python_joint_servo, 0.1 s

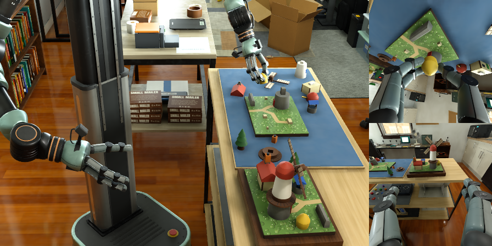R joints -17 40 82 129 -50 -18, 461 -327 190, 65 70 -29, 74 -67 3, 126, tips 0 -75 146, 12 74 147, -12 74 147. L joints -51 57 113 11 -23 -32, 319 418 117, 58 -4 -81, -13 98 -14, 24, tips 0 21 145, 12 -20 146, -12 -20 147. Torso joints 945. Base. Camera 1186 -832 862, -60 59 -53, 70 72 0
right.servo_j([-0.291, 0.701, 1.433, 2.243, -0.867, -0.307])
right.gripper.move(0.126)
right.move_thumb(0.000, -0.075, 0.146)
right.move_index(0.012, 0.074, 0.147)
right.move_middle(-0.012, 0.074, 0.147)
left.servo_j([-0.891, 0.989, 1.968, 0.184, -0.405, -0.563])
left.gripper.move(0.024)
left.move_thumb(0.000, 0.021, 0.145)
left.move_index(0.012, -0.020, 0.146)
left.move_middle(-0.012, -0.020, 0.147)
torso.move(0.945)
base.move(0.000, 0.000, 0.000)

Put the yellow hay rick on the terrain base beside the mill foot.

left.servo_j([-0.743, 0.926, 1.923, 0.515, -0.626, -0.890])
left.gripper.move(0.010)
left.move_thumb(0.000, 0.009, 0.141)
left.move_index(0.012, -0.010, 0.143)
left.move_middle(-0.012, -0.008, 0.143)
